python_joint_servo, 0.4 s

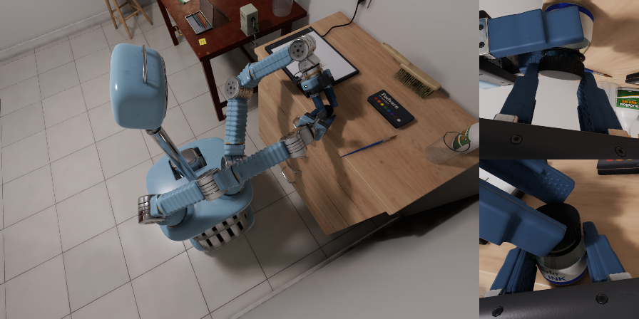R joints -71 74 34 25 6 41 140, 129 580 30, -33 90 -29, 94 34 0, 50. L joints -16 -53 -26 83 -29 87 -29, 130 577 76, 77 10 -64, -13 99 0, 42. Torso joints 236. Camera 458 109 745, -41 13 -90, 46 88 -8
right.servo_j([-1.238, 1.298, 0.587, 0.428, 0.097, 0.713, 2.437])
right.gripper.move(0.050)
left.servo_j([-0.287, -0.929, -0.459, 1.442, -0.514, 1.511, -0.503])
left.gripper.move(0.042)
torso.move(0.236)

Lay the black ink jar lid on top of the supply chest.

right.servo_j([-1.238, 1.295, 0.584, 0.437, 0.096, 0.709, 2.441])
right.gripper.move(0.040)
left.servo_j([0.059, -0.908, -0.342, 1.697, -0.638, 1.210, -0.075])
left.gripper.move(0.033)
